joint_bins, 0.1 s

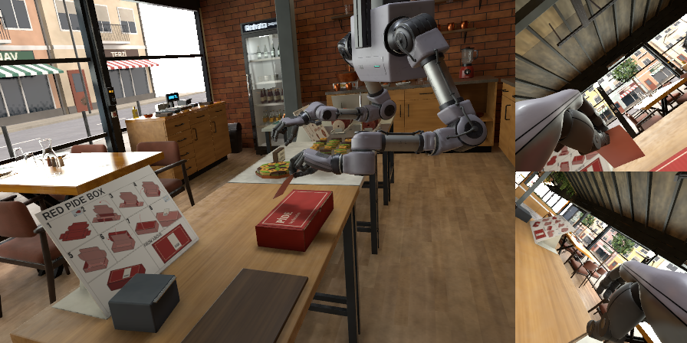R joints -35 9 134 0 -31 1, 376 -291 1002, 53 -6 -84, 84 14 52, 45, tips 15 17 124, 23 76 125, 5 77 125, -11 40 66, -27 37 59. L joints -17 26 116 99 -27 -73, 463 200 991, 63 -47 -61, -49 37 -79, 0, tips 15 -40 124, 21 -51 125, 5 -54 125, -12 -42 57, -28 -40 52. Torso joints 560. Base. Camera 786 1331 1339, -17 -95 -27, -97 20 -11

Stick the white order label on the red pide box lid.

128 128 128 128 128 128 120 128 128 128 128 128 128 128 128 128 128 128 128 128 128 128 128 128 128 128 128 128 0 128 128 128 128 128 128 128 128 128 128 128 128 128 128 128 128 128 128 128
